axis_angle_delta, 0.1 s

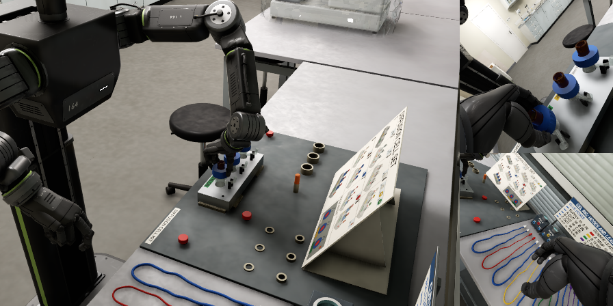R 362 -370 1026, 0 0 -100, 97 26 0, 42, tips 13 12 105, 20 66 105, 5 67 105, -8 33 55, -18 33 50. L 429 125 898, 0 1 -100, 95 -31 0, 40, tips 11 -10 104, 19 -63 105, 5 -62 105, -8 -36 47, -18 -35 43. Base. Camera 858 -802 1602, -33 77 -54, 91 41 3

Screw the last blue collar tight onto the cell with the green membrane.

right position: 0.0 0.0 0.0; gripper: 4.2; thumb: 0.0 0.1 0.0; index: 0.0 0.0 0.0; middle: 0.0 0.0 0.0; ring: 0.0 0.0 -0.1; little: 0.0 0.0 0.0
left position: 0.1 0.0 0.0; rotation: 0.84 -0.49 -0.24 0.2; gripper: 2.5; thumb: 0.1 -1.2 -0.1; index: 0.0 0.6 -0.1; middle: 0.0 0.6 -0.2; ring: 0.0 0.1 0.0; little: 0.0 0.0 0.0
base: 0.0 0.0 0.0
